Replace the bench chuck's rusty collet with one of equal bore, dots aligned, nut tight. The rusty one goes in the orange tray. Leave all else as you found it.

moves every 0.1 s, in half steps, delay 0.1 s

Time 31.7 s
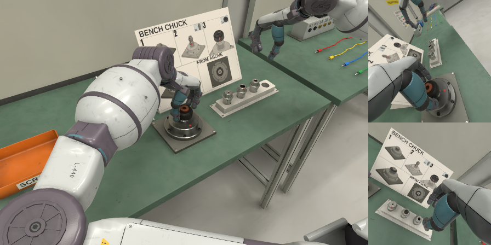C544 R577613461500600500444500583045t521525653i530591655m506591654e702593434 L510643414499600501439500421065t522485653i530400654m506399654e458595287

L501500503498546499500t500496500i500505500m500505500
L502500501498526499500t500501500i500505500m500505500
Li500504500m500505500
Li500504500m500505500
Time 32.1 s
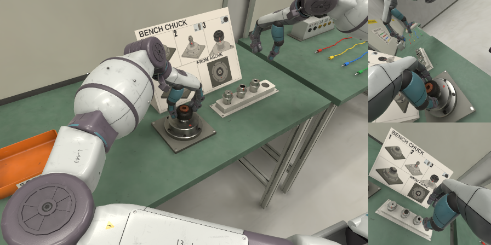C544 R577613461500600500444500583045t521525653i530591655m506591654e702593433 L510643414500600501414500449055t522482653i530407654m506407654e459596295

Li500499500m500505500
Lm500505500
L498500499500488500500m500505500
L498500499500470500500t500493500i500504500m500501500
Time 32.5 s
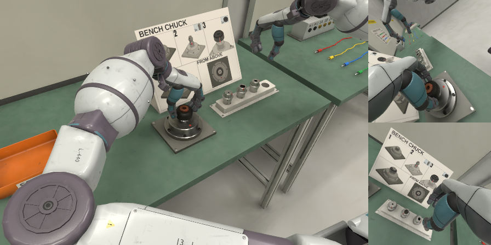C544 R577613461500600500444500583045t521525653i530591655m506591654e702593433 L510643415500600500415500448054t522483653i530407654m506411655e459596295

L498498499500450500500t501484498i500510499m500503499e496488461
L499498497500434500500t501475496i500516497m500507497
L501498498502426501500t502474495i500516497m500509497
L503498499503426499500t502473495i500518496m501512497e500480463
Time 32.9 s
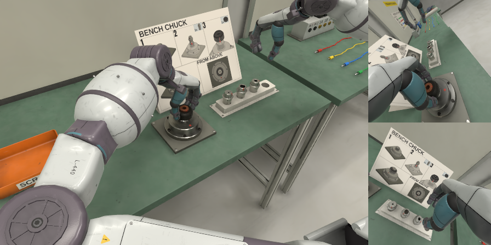C544 R577613461500600500444500583045t521525653i530591655m506591654e702593433 L509644415500600499441499419050t521480653i530409654m505410655e458595289

L503496499503426499500t503473495
L503496499500428500500t504473495i499518496e499498490
L504498497500426500500e498520508
L504498497502424501500e499524522
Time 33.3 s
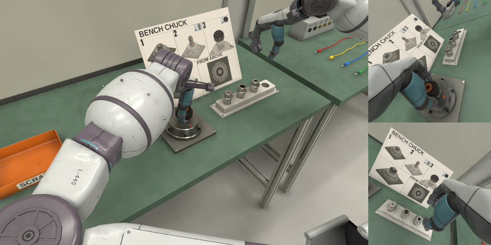C544 R576613461500600500444500583045t521525653i530591655m506591654e702593433 L509644415500600500490500400049t520480653i530409654m506411655e458592284

L504498497502420501500
L505498498499414502500
L507498499499408502500
L507498499499400502500e524468600
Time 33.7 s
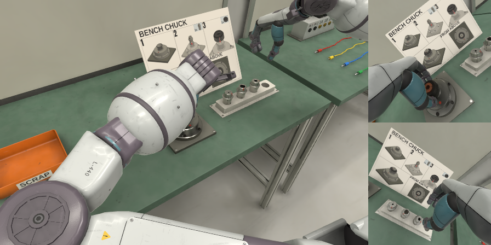C544 R576613461500600500444500583045t521525653i530591655m506591654e702593434 L509643415500600500549500413049t520479653i530409654m506411655e459594290

L510498499499394502500
L510498499497392501500e538466617
L511500501497392501500t505474495m500512496e550442615
L512500502497392501500e562412606
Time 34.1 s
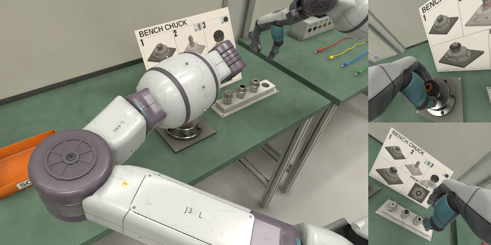C544 R576613461500600500444500583045t521525653i530591655m506591654e702593433 L508643414500600502592500462049t520479653i530408655m506410655e463589311

L512500502496394500500t503474495m500511497e567406593
L511500504496400500500e566416578
L510498503496412500500e557444566
L510498503497436501500e540462543
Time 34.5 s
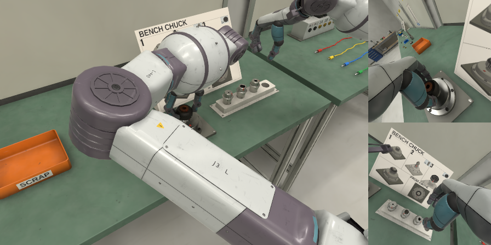C544 R576613461500600500444500583045t521525653i530591655m506591654e702593433 L508643414499600501593500537049t522477653i530407655m505409655e475571329

L509498505498460499500e529468526
L509494505499482497500e518478512
L510488503499494497500e510486506
L508488502
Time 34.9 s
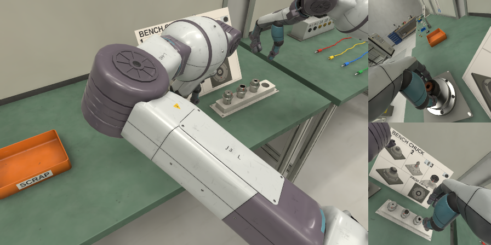C544 R576613461500600500444500583045t521525653i530591655m506591654e702593433 L509643414499600500576501565049t522477653i530406655m505409655e482565335

hold
Lt500477495i499522496m501513496
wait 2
L508496502
L508502502t500482497i499517497m501510497
L508502502t500494499i500506499m500503499
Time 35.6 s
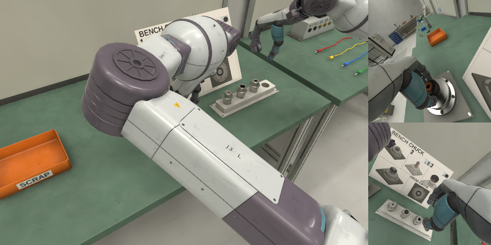C544 R576613461500600500444500583045t521525653i530591655m506591654e702593433 L509643414499600499575501566049t522477653i530406655m505409655e482565335

L507502504500502500500t500501500i500499500m500499500
hold
L505502503501502498500t500502500
L503502502501504498500i500501500m500501500
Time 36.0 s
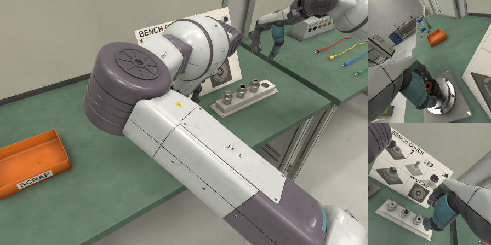C544 R577613461500600500444500583045t521525653i530591655m506591654e702593433 L509643414498600499576502565053t522477653i530402655m504406656e482565335

L503502502501510498500t500504500i499500500m500499500
L503502502500526500500t500506500i499496499m501493499
L503502502500544500500t500507500i499495499m501491499
L502500501500566500500i500496499m502492498e480494461
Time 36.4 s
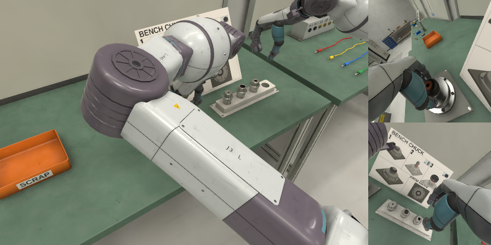C544 R577613461500600500444500583045t521525653i530591655m506591654e702593433 L509643415498600500584502554061t522482653i530399655m505402655e481565334

L500498500501582498500m501498500
L499496497503588499500i500501500m500501500e462502428
L499498497503590499500i500503500e449530419
L499500497502592501500e438570415
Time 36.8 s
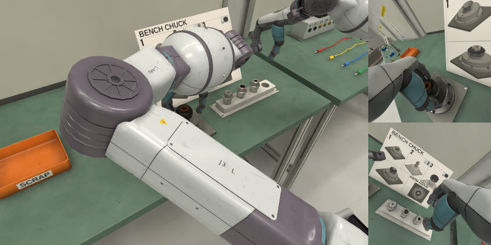C544 R577613461500600500444500583045t521525653i530591655m506591654e702593433 L510643415499600500600501499068t522486653i530397654m506398655e476565324

L497502498502590501500t500498500m500502500e437580408
L494500499503582499500t500495500i500504500m500505500e446578408
L497498498503574499500i500505500
L499500497503554499500t500496500i500505500m500505500
